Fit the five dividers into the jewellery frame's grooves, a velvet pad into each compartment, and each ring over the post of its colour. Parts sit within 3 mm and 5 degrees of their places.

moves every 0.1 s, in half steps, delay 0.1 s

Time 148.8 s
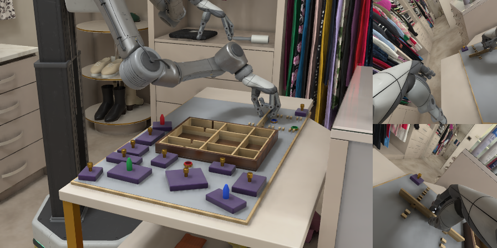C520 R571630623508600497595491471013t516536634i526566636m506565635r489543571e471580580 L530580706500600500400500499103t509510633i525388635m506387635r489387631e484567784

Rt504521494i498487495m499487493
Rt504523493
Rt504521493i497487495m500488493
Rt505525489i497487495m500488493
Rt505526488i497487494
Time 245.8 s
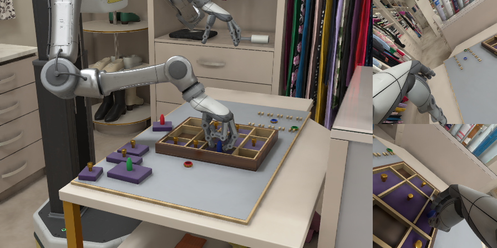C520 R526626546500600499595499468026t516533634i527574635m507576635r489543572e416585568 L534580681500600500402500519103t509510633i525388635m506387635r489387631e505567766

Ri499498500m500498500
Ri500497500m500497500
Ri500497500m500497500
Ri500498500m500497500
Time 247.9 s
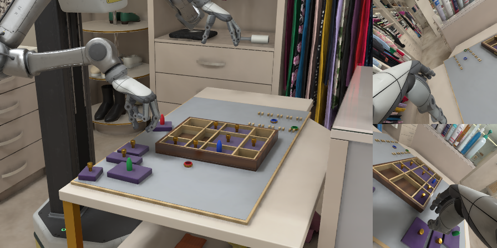C520 R471616555501600499594499467024t515530634i526571636m507571635r489543572e362572581 L534580681500600500402500519103t509510633i525388635m506387635r489387631e505567767

R479522505
R494520502
R498510501
hold
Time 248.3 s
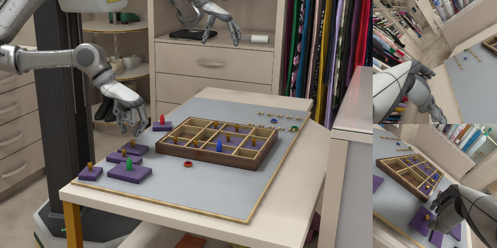C520 R465620556500600500594499467024t515530634i526571636m507571635r489543572e356570585 L534580681500600500402500519103t509510633i525388635m506387635r489387631e505567767

hold
hold
hold
hold
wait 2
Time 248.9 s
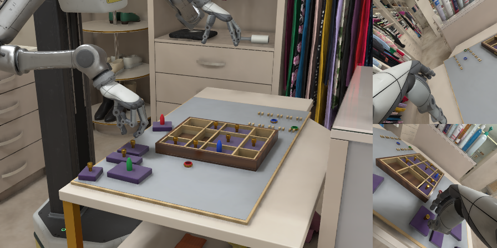C520 R465620556500600500594500467024t515530634i526571636m507571635r489543572e356570585 L534580681500600500402500519103t509510633i525388635m506387635r489387631e505567766

R498500501
hold
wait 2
R497514500t500501500i500499500m500499500
R497530500t500503499i500497499m500498499r500500499
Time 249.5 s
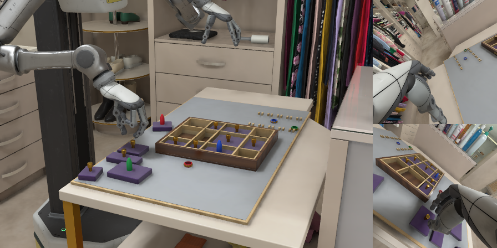C520 R465620556500600500594500467024t515530634i526571636m507571635r489543572e356570585 L534580681500600500402500519103t509510633i525388635m506387635r489387631e505567767

R498534501t500500501i500499500m500499500
R498528501t500502500i500499500m500499500
R498516501t500508498i499496499m500496499r500500498
Rt500502500i500499500m500499500r500500501
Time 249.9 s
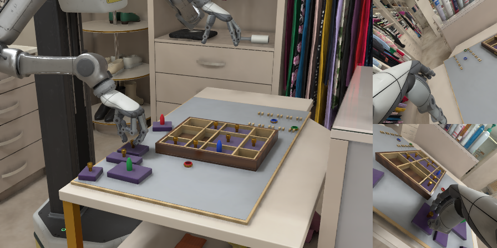C520 R465627556500600500594500467022t515531634i526569635m506570635r489543571e357571587 L534580681500600500402500519103t509510633i525388635m506387635r489387631e505567767

Rt500498500i500501500m500501500r500500501
hold
Rt501505501i500496500
Rt501504501i500493498
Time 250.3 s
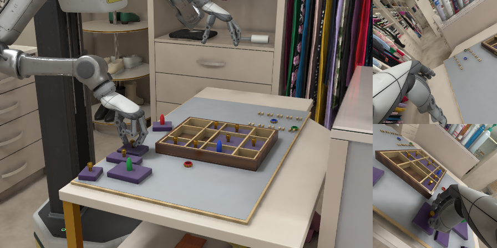C520 R465628556500600500594500467020t516532634i526569635m507569635r489543571e357572588 L534580681500600500402500519103t509510633i525388635m506387635r489387631e505567767

Rt501505501i499492498
Rt501506500i499492497
Rt501509499i498493497
Rt502511498i499492497
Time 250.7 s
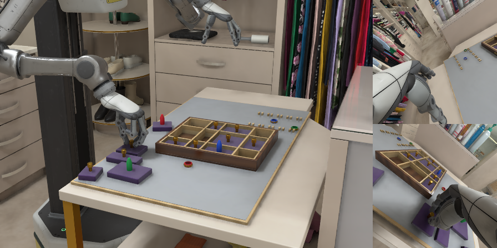C520 R465628556500600500594500467013t516537635i525562634m507570635r489543571e357572588 L534580681500600500402500519103t509510633i525388635m506387635r489387631e505567767

Rt503514497
Rt503515496
Ri498492497
Rt502513497
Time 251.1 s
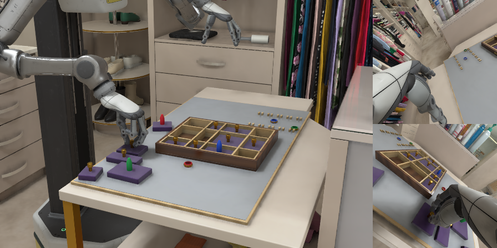C520 R465627556500600500594500467010t517540635i526563634m507570635r489543571e357572588 L534580681500600500402500519103t509510633i525388635m506387635r489387631e505567767

hold
hold
hold
R502476503
R509452509500502500500
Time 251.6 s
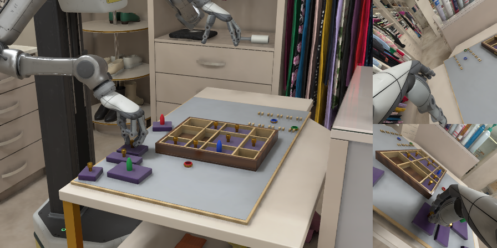C520 R465627556500600500594500467010t517541636i526563634m507570635r489543571e357572588 L534580681500600500402500519103t509510633i525388635m506387635r489387631e505567767

R527436525500502503500
R550434546
R573448568498500504500
R590466581496502505500
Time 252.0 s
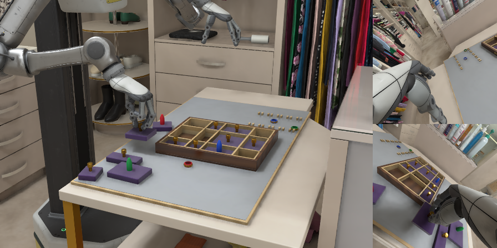C520 R472615562499600499594501466010t517541636i526563634m506570635r489543571e362574585 L534580681500600500402500519103t509510633i525388635m506387635r489387631e505567767

R597480588496502508500
R598490590496502508500
R598498590497502507500
R596502587497502507500
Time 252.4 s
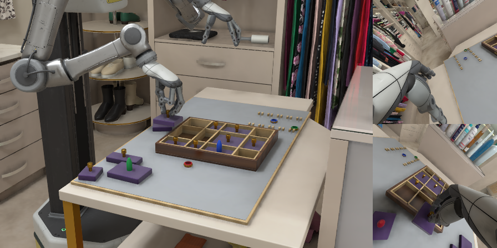C520 R492612580494600496593505464010t517541636i526564634m506570635r489543571e386588588 L534580681500600500402500519103t509510633i525388635m506387635r489387631e505567766

R586506579
R572510567498500504500
R546514544
R523516523
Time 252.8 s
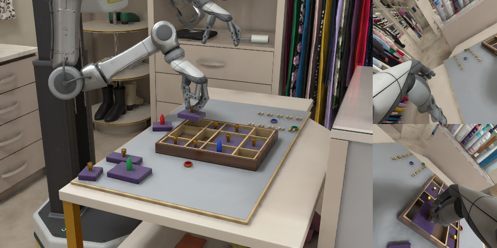C520 R509614595489599494593508463010t517541636i526564634m506570635r489543571e410596596 L534580682500600500402500519103t509510633i525388635m506387635r489387631e505567766

R509514509
R502506503
hold
R498500501
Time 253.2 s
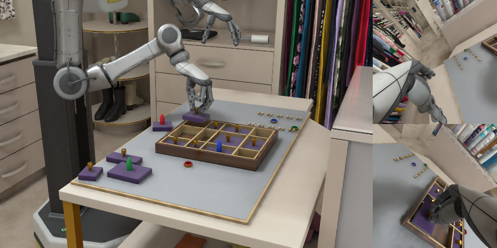C520 R512616597490599495593508463010t517541636i526564634m506570635r489543571e413596598 L534580682500600500402500519103t509510633i525388635m506387635r489387631e505567766

hold
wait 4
R499498498
hold
hold
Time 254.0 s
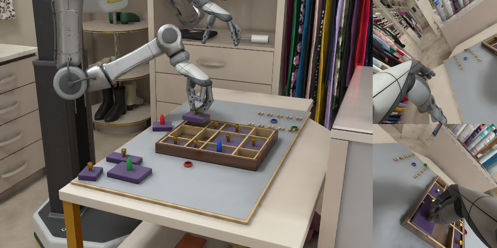C520 R512616597490599495593508463010t517541636i526564634m506570635r489543571e413596598 L534580682500600500402500519103t509510633i525388635m506387635r489387631e505567767

hold
R499502498
R502506499498496501500
R502508499498494501500
R500506500
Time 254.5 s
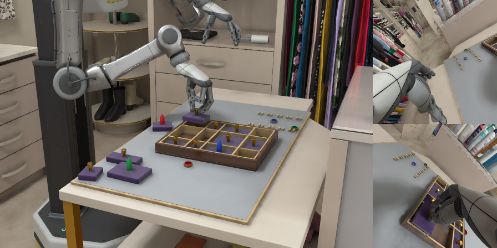C520 R512617597489599494593508464010t517541636i526564634m506570635r489543571e413596598 L534580682500600500402500519103t509510633i525388635m506387635r489387631e505567766

R500506500
R504504502
R508502504
R502504503501500494500
